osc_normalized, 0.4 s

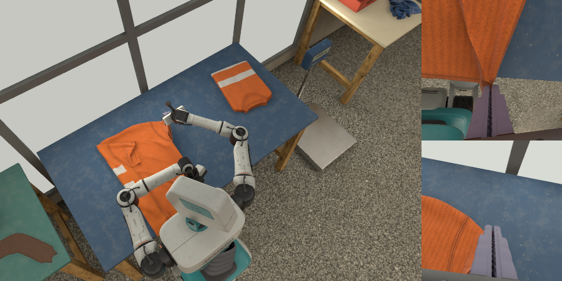R 727 -258 126, 68 2 -73, 4 -100 1, 2. L 235 -171 65, -37 -20 -91, 31 -95 8, 2. Base. Camera -229 217 1684, 37 -32 -87, -62 -79 3

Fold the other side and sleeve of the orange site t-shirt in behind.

[-0.004, 0.159, 0.138, -0.016, -0.025, 0.025, 1.00, 0.004, 0.085, 0.062, -0.018, -0.037, -0.060, 0.97, 0.000, 0.000, 0.000]
